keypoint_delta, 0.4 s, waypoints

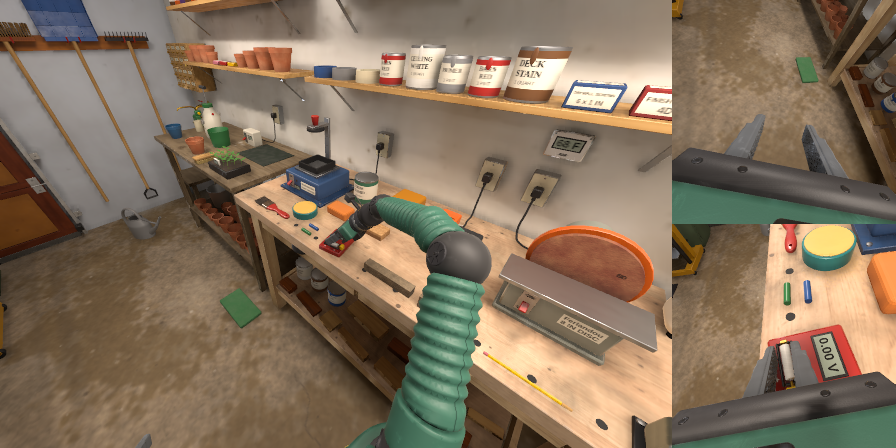R -15 565 673, -55 74 37, 55 0 83, 21. L -434 690 132, -29 74 60, 90 0 44, 54. Base. Head -48 37. Camera 1517, 0 60 80, 100 0 0

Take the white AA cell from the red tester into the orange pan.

R500508499 L500500500 B500500500
